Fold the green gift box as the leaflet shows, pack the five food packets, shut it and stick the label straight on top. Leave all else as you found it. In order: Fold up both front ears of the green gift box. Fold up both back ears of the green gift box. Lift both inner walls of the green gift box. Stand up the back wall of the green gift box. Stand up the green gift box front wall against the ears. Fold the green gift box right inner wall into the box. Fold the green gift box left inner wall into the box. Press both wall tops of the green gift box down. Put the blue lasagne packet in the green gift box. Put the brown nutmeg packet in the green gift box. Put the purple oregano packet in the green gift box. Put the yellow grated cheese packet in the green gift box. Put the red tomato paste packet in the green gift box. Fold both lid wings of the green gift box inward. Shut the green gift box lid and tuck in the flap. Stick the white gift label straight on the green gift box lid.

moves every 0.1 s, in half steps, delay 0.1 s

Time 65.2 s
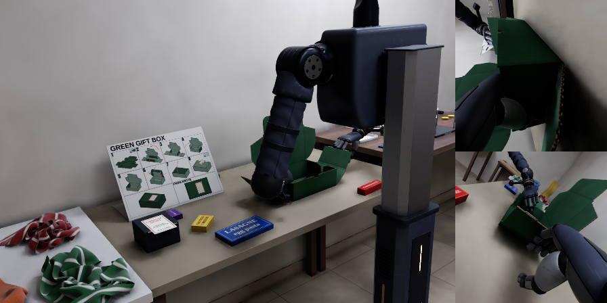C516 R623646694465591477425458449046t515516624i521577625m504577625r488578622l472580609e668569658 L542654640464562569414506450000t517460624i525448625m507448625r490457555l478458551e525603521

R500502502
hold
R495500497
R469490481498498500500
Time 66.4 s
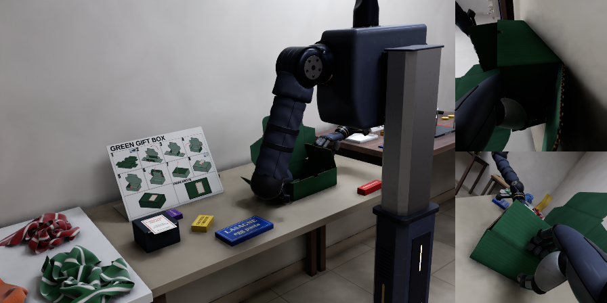C516 R598639678456584469431446451044t515516624i521575625m504576625r488578622l472580609e673570655 L542654640464562569414506450000t517460624i525447625m507448625r490457555l478458551e525603521

R463504474497500505500t500501500m500501500r500499500l500499500
R466508478501500498500 Li495514494m498507496
R470514480506500492500t500500501i500506501m500502501r500500499l500501500
R480520486509500487500t500499500i500508501m500503501r500501500l500501500
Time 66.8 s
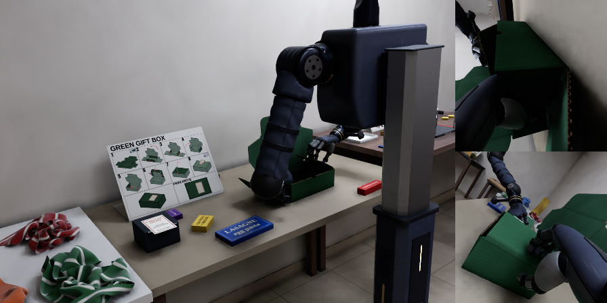C516 R591639673455583468432444452042t515517624i521573625m504576625r488577622l472579609e671575653 L542654640464562570414506450000t517460624i524446626m506448624r490457555l478458551e525602520

R492526492511500485500t500498500i500508501m500503501r500502500l500502500 L500510500t498475488i496517492
R495528495514500482500i500502500m500504501
R495530495517500477500t499500500i500498500m500502501r500499500l500499500
R495532497519500475500t500501500m500499500r500499500l500499500 Li499519492
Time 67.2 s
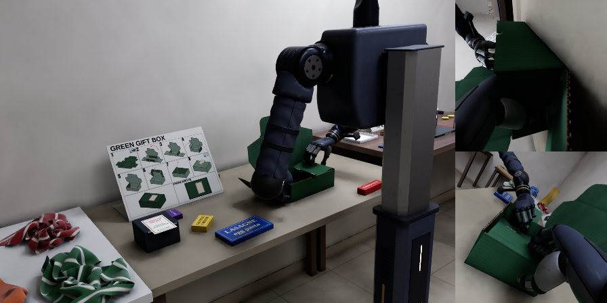C516 R589644671465590475427457447050t515515624i521580626m504580625r488579622l472581609e671574653 L542654640464562570414506450000t515459624i520446626m505448625r490457555l478458551e525603520

R495532497518500473500t500503500i500500499m501500500r500498500l500498500
R496530499518500473500t500505500i500497500m500499500r500496500l500496500
R498526500518500473500t500507500i500496500m500498500r500499500e492480516 Li496516492
R500520502517500477500t500506499i500495500m500497499r500499500e492480516
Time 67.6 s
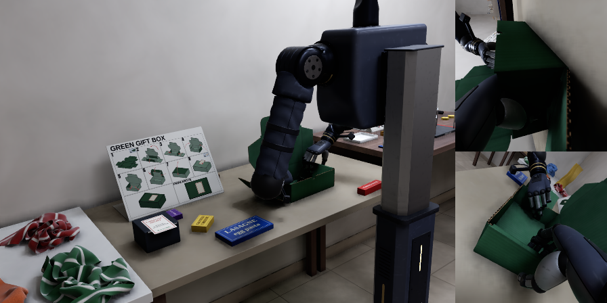C516 R588651671484598488420480443045t515519624i521579625m504580626r488577622l472577609e671572655 L542654640464562570414506450000t516460624i525446626m505448624r490457555l478458551e525603520

R503514503512500483500t500505499i500495499m500496499r500499500l500498500e495484512
R505510505509500487500t500504499l500497500 Li494513494m500506497
R505508505508500490500i500496500m500497500r500499500
R503506505t500502500i500496500r500499500l500498500
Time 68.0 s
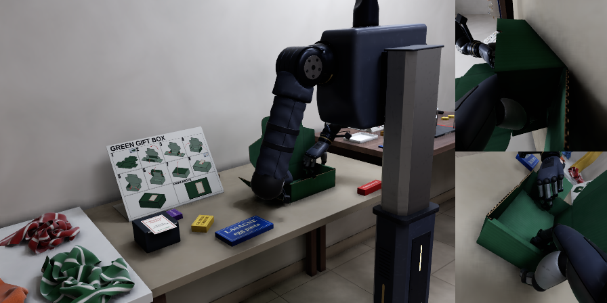C516 R589654672496600497419495442035t515526623i521575625m504576625r488576622l473574609e669568658 L542654640463562570414506449000t517460624i526447625m505448624r490457555l478458551e525603520

R505504505t500503500i500495500m500497500r500499500l500498500 Lt497477490i495513495m500505497
R507504504497500503500t500505500i500495500r500498500 Lt499490497i498505498m500502499
R508504506496500507500t500506499i500494500m500497500l500498500 Lt500501500i501500500m500499500
R508504508494500510500t501506499i500493499m500496500r500498500l500498500 Lt500502500i501498500m500498500
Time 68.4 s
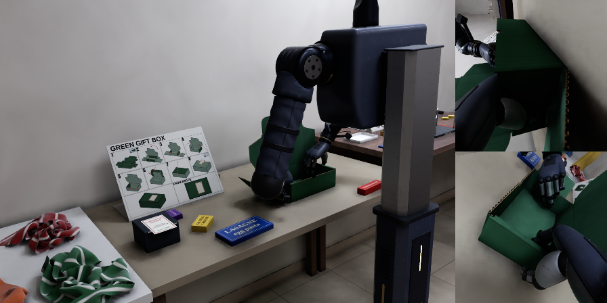C516 R590654672496600497419494442030t515530623i521574625m504574625r488574622l473572609e669568658 L542654640464562570414506450000t517461624i526446626m505448625r490457555l478458551e525603520

R511504510491500513500t501506498i499491498m500494499r500498500l500497500 Lt500503500i500497500m500497500
R510502508489500513500t500506498i499491498m500494499l500497500 Lt500503500i500496500m500496500
R508500508491500513500t500505499i499491499r500498499 Lt500509500i500490500m500490501r500501504l500501503
R504500509494502510500t500506499i500490499m500495499r500498499 L499494494490500494500t499510500i499492500e509502496
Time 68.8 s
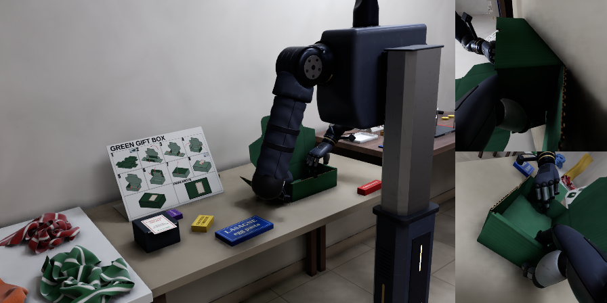C516 R592654673487599490420483443021t516536622i521571625m504572625r488572622l473569609e670571656 L542654640463562569414506449008t516466625i526442626m505443625r490457556l478458551e526603521

Rt501507498i500489498m500494499 L499474488478498485500t499504500i498499500m501498501r500502506l501502506
Rt501510497i500489498m500494499r500499500 L501450487468498477500t499506500i498494500m501493500r500500504l500500503
Rt501513496m500494499l500499500 L500432484458498471500t499500500i499498500m501497500r500500504l500500503
Rt502514495i499488497r500499500 L491420480457498469500t500507500i499490500m500489500
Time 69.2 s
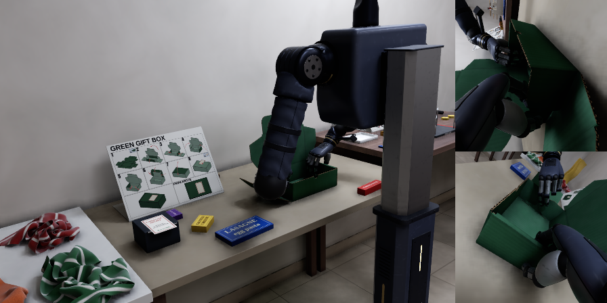C516 R592654674483598488420480444020t516535622i521569626m504570625r488570621l473568609e670572655 L543645636474582552416507447026t515474624i524433626m506433625r490459563l478460556e526603522

Rt502516495m500493498l500499500 L482416476458498471500t500511500i499487500m500487500r500500502l500500502
Rt502517494i499487496r500498500 L470414468460500473500r500500502l501500501
L459412461467500475500
R500500498t502519493i500486496m500492498l500499500 L457420461472500480500r500501501l501501501
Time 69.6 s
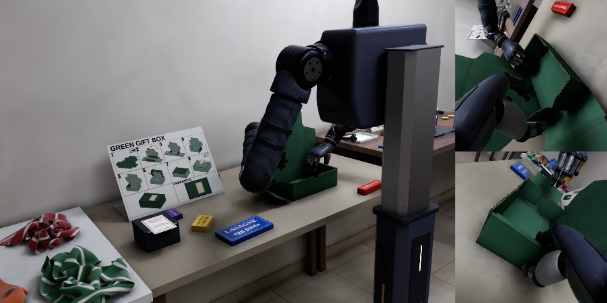C516 R592654674483598488420480444019t516535622i521569625m504569625r488569621l473568609e670572655 L539629629490595529417508444048t515484625i523421626m506421626r490459565l478460558e518600527

L460434464478500485500
Rt503521492i500485496r500498500l500498500 L474458478487500491500
L490484492
Rt502521491i499485496m501492497r500498500
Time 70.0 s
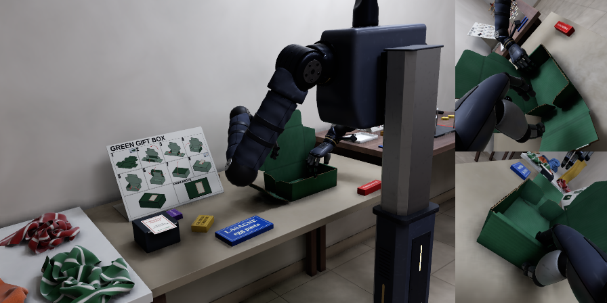C516 R592654674484598488420480444016t516537622i522568625m504568625r488568621l472567609e670572655 L532617623499599517418509443050t515485624i523420626m506420626r490460566l479461559e508595529

L499500502498500500500
hold
R500500500
hold
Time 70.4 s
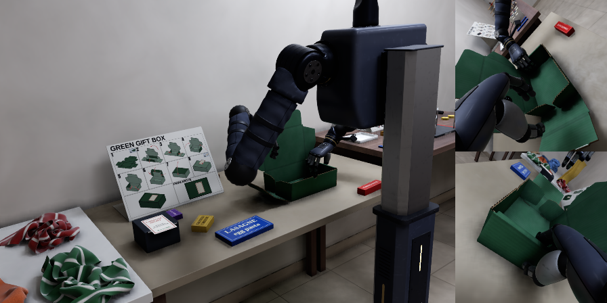C516 R592654674483598488420480444015t516537622i521567625m504567625r488567621l473566609e670572655 L532617623499599516418508443050t515485624i523420626m506420626r490460566l479461559e507595529

Lt500503500i500497500m500499500r500500501
Lt500510501i500489501m500493501r500504509l500501504
Rt502521491i499485496r500498500l500498500 Lt500519501i499482501m499483501r499491538l501501523
Lt500522498i498483499m498478499r497462553l498480545
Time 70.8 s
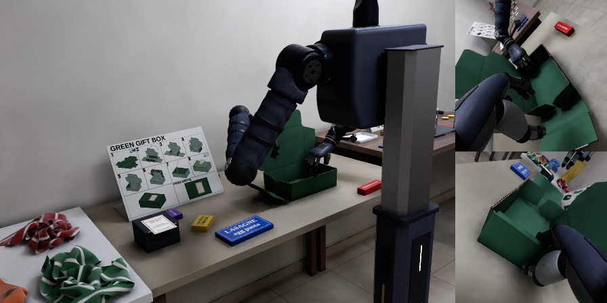C516 R592654674483598488420480444014t516538622i521567625m504567625r488567621l472566609e670572655 L532617623499599516418508443064t515493625i523412627m506416626r490463573l479462563e507595530

Lt500515497i498486497m498482499r498436540l492444540
Ll492441518
Lt500503499r500476501l496460496
Lr500488498l500486494
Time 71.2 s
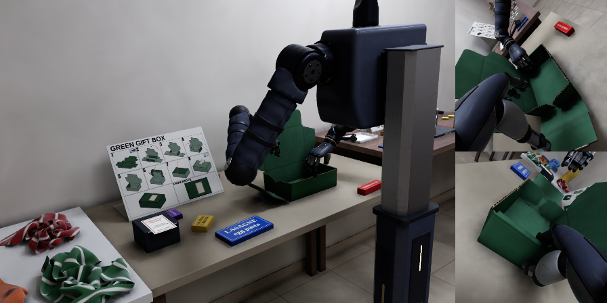C516 R592654674483598488420480444014t516537622i521566625m504566625r488566621l472565609e670572655 L532617623499599516418508443096t515511623i521395624m504394626r487402623l472406608e507595530

Ll500493496
Ll500496498
L498502499t500498501i500503501m500502500r500501500l500499500
L484512494501500496500e505502486
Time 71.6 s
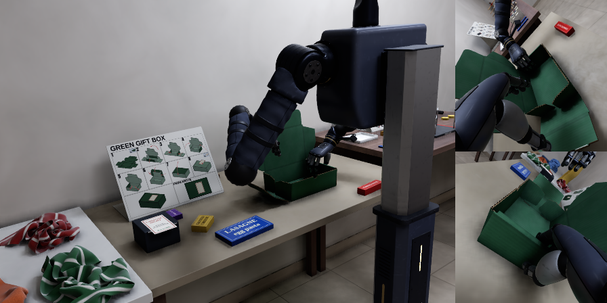C516 R592654674483598488420480444014t516538622i521566625m504566625r488566621l472565609e670572655 L532617623499599516418508443096t515512623i521394624m504394626r487394621l472396602e507595530

L466524488501502489500t500495501i500503501m500503499r500504500l500502501e503500477
Rm500494499r500498500l501498500 L450534481502502485500t500494502i500502501m500499500r500504500l500503501
L441540479504502483500t500489502i500505501m500501500r500505500l500504502
L437542478504502483500t500498500i500503500l500501501
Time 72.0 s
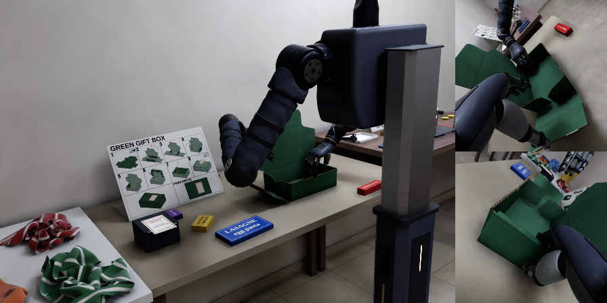C516 R592654674483598488420480444013t516538622i521566625m504566625r488566621l473565610e670572655 L524623620508598518419516444094t515506625i521398625m504396625r487398622l472399604e507595525

L437542477504502483500t500492501i500502500m500504500r500503500l500502501
Rt503522490i500485495m500494498r500497499l500498499 L437542477504502483500t500502499i500495498r500503500l500498499
L437542477504504483500t500499499i500500498m500505500r500505500l500501501
L441542479504504484500t500500499i500502498m500505500r500505500l501505502
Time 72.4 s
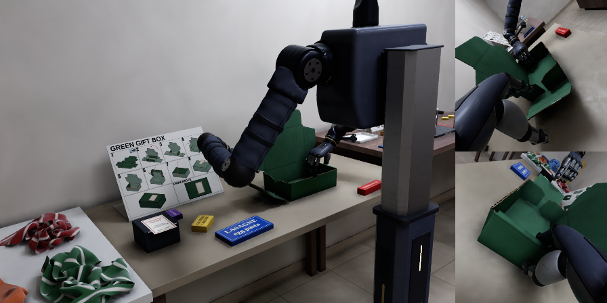C516 R592654674483598488420480443013t516538622i521565625m504565625r488565621l473564609e670572655 L511632615522595521421529447084t515501625i521404627m504400625r488403622l472400604e506593522

L448546482502502485500t500497500i500506499m500505500r500505500l501509504
L458548488501502487500t500496500i500502499m500505500r500504500l500505502
L472550495502502491500t500496500i500503500m500505500r500505500l500503501
L494550501501500496500t500496500i500504500m500505500
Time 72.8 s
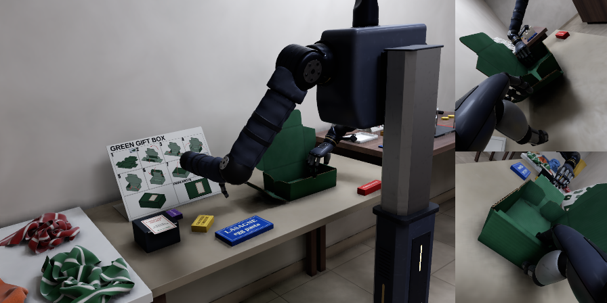C516 R592654674483598488420480444012t516538622i522565625m504565625r488564621l473564609e670572655 L500642612533592522424540449075t515498625i521409626m504406625r488409622l473409609e504593526

L510544506t500497500m500505500
L510526506t500496500i500501500m500501500
Lt500488500i500505500m500503500
L500500500t500497500i500501500m500501500
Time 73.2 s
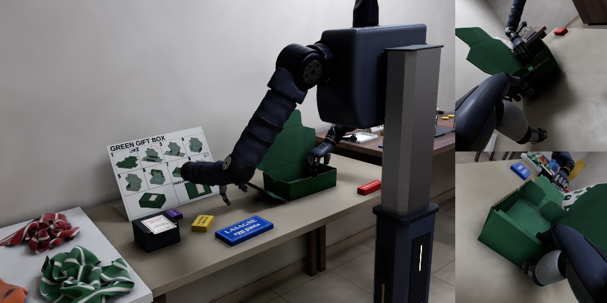C516 R592654674483598488420480444012t516538622i522565625m504565625r488564621l473564609e670572655 L501649613534591523424541449066t515493625i521412626m504411625r488412622l473412610e506594530

Lt500503500m500502500
hold
hold
L537490524t500498500r500503500l499501500
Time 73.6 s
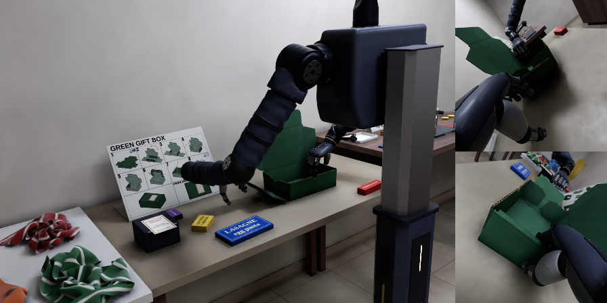C516 R592654674483598488420480444012t517538622i522565625m504565625r488564621l473564609e670572655 L501649613534591523424540449064t515493625i521414626m504413625r488412622l473412610e506594530

L572482550t500490500i500504500m500502500
Rt501522490l500500501 L589478559t500498500i500501500m500501500l499500499
L586476557t500491499i500506499m500505499r500504500l499500499
L571474546503500495500t501483497i500511499m500508499r500503500l499499498
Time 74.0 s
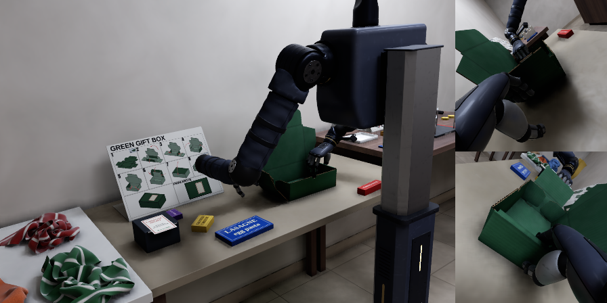C516 R592654674483598488420480444011t516538622i522565625m504564625r488564621l473564610e670572655 L519645624533592522424540449055t515487625i521417625m504416625r488416622l473417611e512598533

Rm500494498l500498499 L554472536508500490500m500507499r500505500l499501498
L549476533509500485500t501484497i500511499m500508499
L552482537510500483500t499510502i500498501m499501501r500504500l500503499
L555490538511500485500l500502500
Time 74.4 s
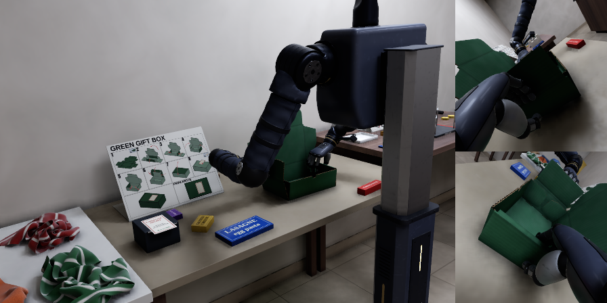C516 R592654674483598488420480444011t516538622i522564625m504564625r488564621l473563609e670572655 L529640631541587527428549451026t516468622i521429624m504426624r488420622l472419609e516599536

L554496536509500487500m499496502
L544502528506500492500i500498500
Rt501521491m501497499r500499500 L537506524t500501500m500498501r500501500l500501500
L531510519497500505500i500493501
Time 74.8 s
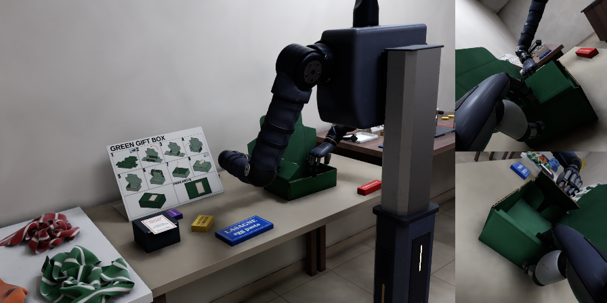C516 R593654674484598488420480444010t516538622i521563625m504563625r488563621l473563609e670572655 L540639638548582532432557454042t515483624i521428625m503424625r488422622l472421609e522602541

Ri499488496r500499500 L527514516492500510500t500501500i500494500m501497500r500499500l500499500
L517520510491500513500i500498500r500499500l500499500
Rt501519492i499489497 L507524504489500515500t500502500m500496501r500498500l500498500
L502526501488500519500m500497501r500499500
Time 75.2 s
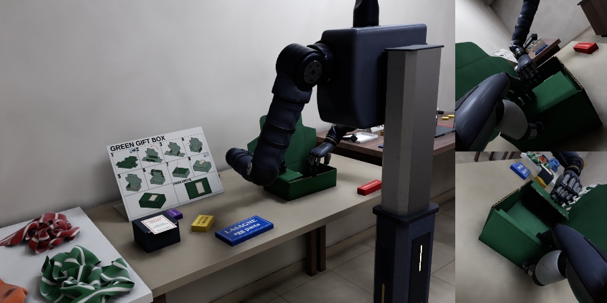C516 R592654674483598488420480444010t516538622i521563625m505563625r488563621l473563609e670572655 L544642641542587527428550452047t515484624i521421625m504422625r488422622l472420609e524602544

Rm500498500 L505528503485500522500t501500500i500501500m500499501r500501500l501500500
L507530502483500525500m500501500r500501500l500501500
Rt501518493i499490497 L505532503482500527500t500498500m500501500r500504500l500504500
L502532501480500528500t500491499i500504500m500503499r500504500l500504500
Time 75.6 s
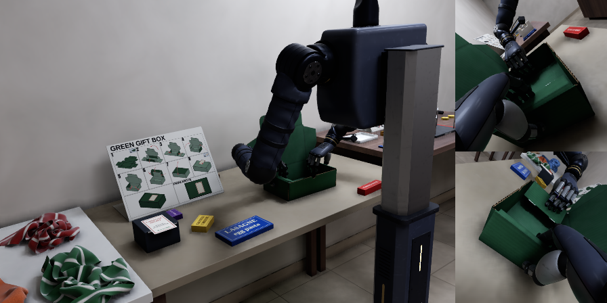C516 R592654674483598488420480444010t516538622i521563625m504563625r488563621l473563609e670572655 L545648642526595518421532447050t515485624i521421625m504419626r488422622l472420609e523601546

Rt501516493i500490497 L502526501482500527500
Rt501515494i500491497 L500518500485500522500i500504499m500502499r500501500l500502500
Rt501514494m500498499 L500512498488500517500t500493499i500504499m500503500r500501500l500502500
L498510499493500512500t501492499i500504500r500502500l500502500
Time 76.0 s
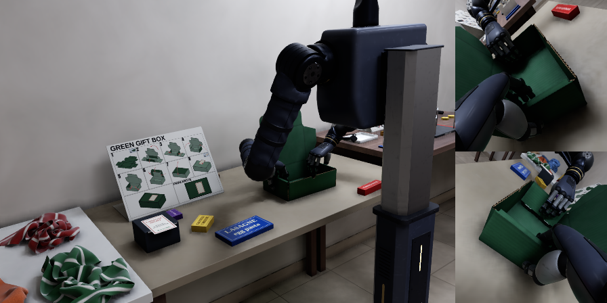C516 R592654674483598488420480444010t516538622i521564625m504563625r487563621l472563609e670572655 L544653641508600505417510445041t515480624i521425625m504422625r488425622l472424609e522600550

Rt501515494 L496508499496500507500t501492499i500504500m500503500l500502500
Rt501516493 L495506497497500505500t501492499i500505500m500503500r500503499l500502500
Rt501518492i500490497 L495506495498500500500t501491498i500506499m500503499r500502500l500502500
Ri500489497m500497499 L492504494501500496500t500490498i500507499m500503499l500503500
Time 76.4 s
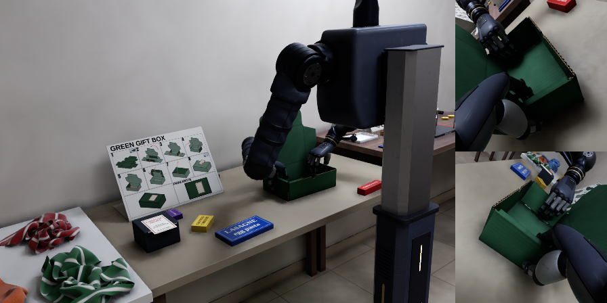C516 R592654674483598488420480444010t516538622i521564625m504563625r487563621l472563609e670572655 L543654641503600502417503444032t515475623i521428625m504426625r488428621l472427609e521600551

Rt501519492 L492504494506500492500t500490499i500507499m500503500r500501500
L492504494507500488500t501490498i500508499m500503500r500502500l500502500
L492502494509500485500t501490498i500509498m500503500l500502500
Rt501518493 L495500495511500485500t501489498i500510498m500504500r500502500l500503500
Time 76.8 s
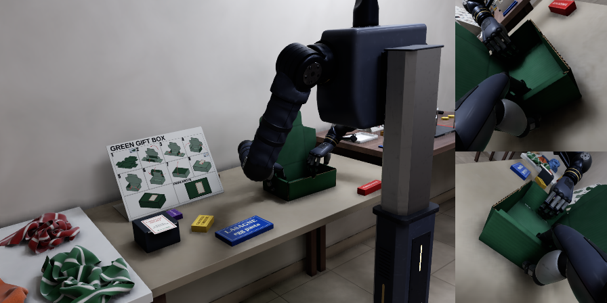C516 R592654674483598488420480444010t516539622i521564625m504564625r487563621l472563609e670572655 L542654640509599506417511445022t515468622i521432625m504430624r488429621l472430609e521600549

L495500497509500485500t501489497i500510497m500504499r500502500l500503500
Rt501516493i499490497 L498500499506500490500t501488497i499509498m500504500r500502500l500503500
Rt500515494m500498500 Lt501488496i499509497m500504499r500502500l500503500
Lt502486495i499511497m500504499r500503499
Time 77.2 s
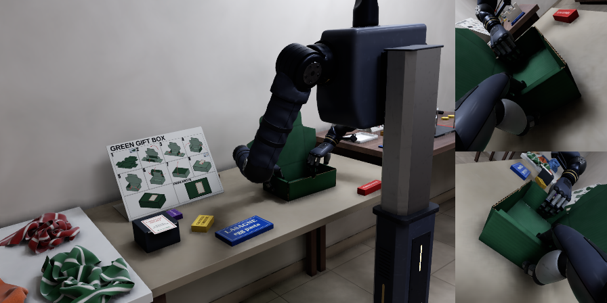C516 R592654674483598488420480444010t516539622i521564625m504564625r487563621l472563609e670572655 L541655639517598511419521445014t515465622i521436624m504434624r488432621l472433609e521600547

Ri500491497 Lt502485495i500512497m500504499l501502500
Lt502484494m500504499r500502500
Rt501514494 Lt502482494i500513496m500505499
Lt502480493r500502500l500502500
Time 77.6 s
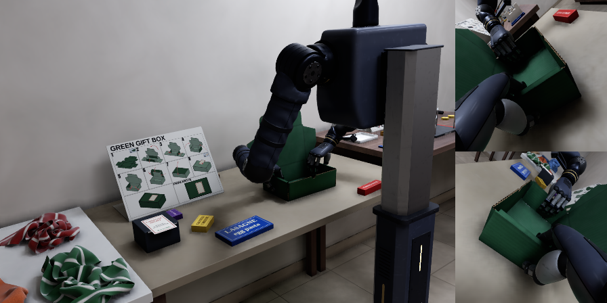C516 R592654674483598488420480444010t516538623i521564625m504564625r487563621l472563609e670572655 L541654639517598511419521446011t515464622i521439624m504437624r488435621l473435609e521600547

Lt503479492i499513495m500505498r500502500
Rt501516493 Lt503479491i499513495m500505498r500502500l500502500
Rt501517493i499491497m500498499 L502498501t502480492m500504499r500502500l500502500
Rt501518493 Lt502482493r500502500
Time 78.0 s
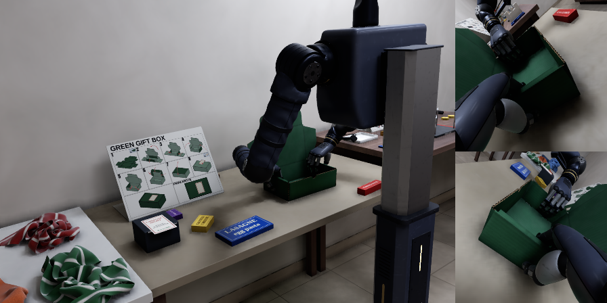C516 R592654674484598488420480444010t516538622i521563625m504563625r488563621l472563609e670572655 L541655639517598511419520445005t515461622i521442623m504440623r488437621l472436609e521600547

R499500496503500503500t501515494i500492498 L502498501505500503500t502485494i500509497m500502500l500502500
R502502493515504511500t501513495i500493498m500499499 L504498499515500511500t501488496i500507498m500501500r500501500
R506502490527506516500t500512496m500499500 L507500496525500519500t501491497i500505499r500501500
R505502488533504517500t500511496i500494498 L509500494529500524500t500492498l501502499
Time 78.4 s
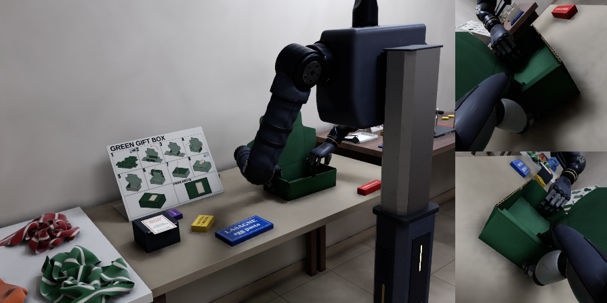C516 R592654674479598496420480444011t516538622i521563625m504564625r487563621l472563609e673572654 L541655639512598518418520447005t515462622i521442624m504440624r488438621l472437610e521601544

R506504490533502519500i500494499m500499500e546498478 L509502494529500524500t500493498i500504499m501500500
R504506493533500519500t501510497 L505504495530500523500t500491498i500505499m500501500
R502506493533500519500t501511496 L505506495530500523500i500504499l501500500
R502508493531500519500 L505508495529498524500l500499500
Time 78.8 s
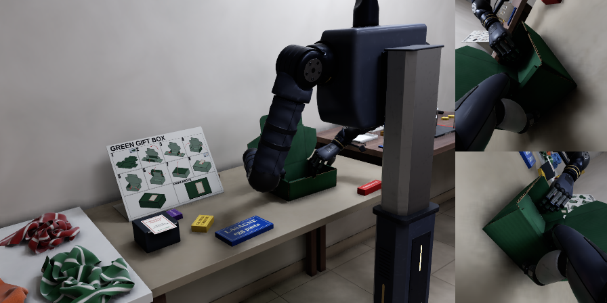C516 R593654673466592520421484440011t515538623i521564625m504564626r488563621l473562609e684571649 L541654639495592539415516451006t515462623i521442624m504440624r488439621l473438609e524603534

R502510493531502517500t501510496 L505510495528498522500
R502512493529502516500 L505510497526500520500t501492497
R501514496524500513500 L503512497521500518500
R501516496515500509500 L502516500513500511500
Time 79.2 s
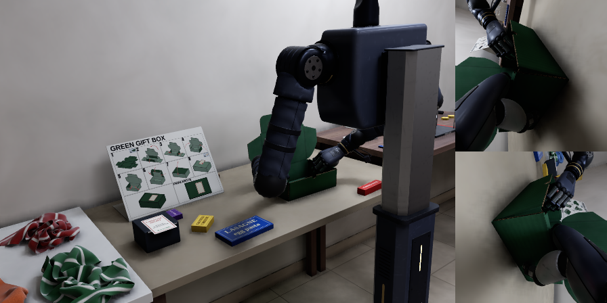C516 R593655673456580540422488438011t515538622i521564626m504564626r488563621l473562609e690575641 L542655638481580556413512453006t514462623i521442624m504440624r488439621l473437609e527604526

R501520498507500504500 L502520500505500505500m500501500
R501526498 L501526498503500503500
R501532498t501507498m500497498 L500530498
R501534498 L500532498t502489497
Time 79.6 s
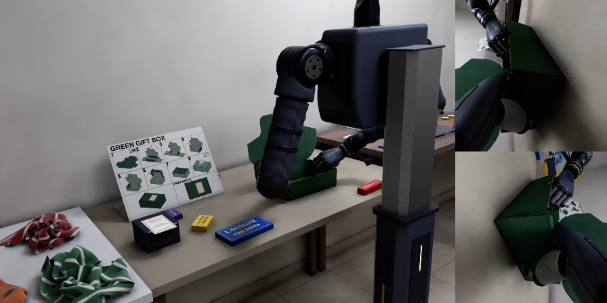C516 R593655673454578542422487439011t515538622i521564626m504563625r488562621l473562609e691577638 L542655639478577559413512451006t514463623i521444624m504441624r488439621l473437609e529604524

R501536498 L500534498
hold
Ri500493498
R500536500
hold
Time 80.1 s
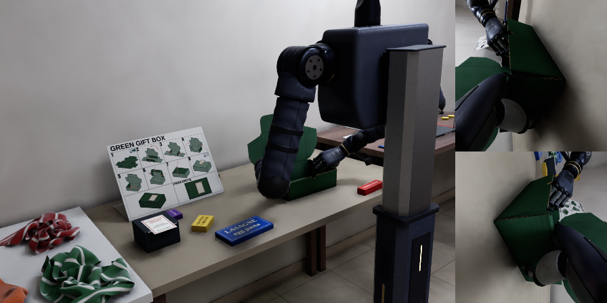C516 R593655673454579541422487439011t514537623i521563625m504563624r488562621l473562609e690577639 L542656638478578558414512451006t513463623i521443624m504441624r488439621l473437609e529604525

R500532500t502513496i500491497m500496499
R500524500t504524490i499485495m500493498r500498500
R500516502507496502500t505530486i499482493m501492497l500499500
R500510502500496500500i499481493m501492497r500497499e499500502
R499504504491494496500r500497499
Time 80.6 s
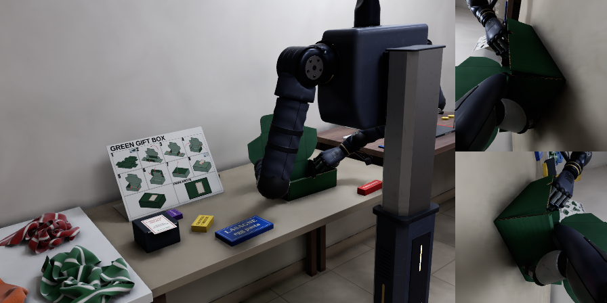C516 R593655673454579541422487438009t515538623i521563625m504562625r487562621l473562609e690577639 L542656639478578558414512451006t513463623i521443624m504441624r488439621l473437609e529604524

R498500507479492497500t505529485m500492497
R493498506470490497500t505528485m500494498l500499500
R496496507467490500500 L500530498
R496496509466488504500
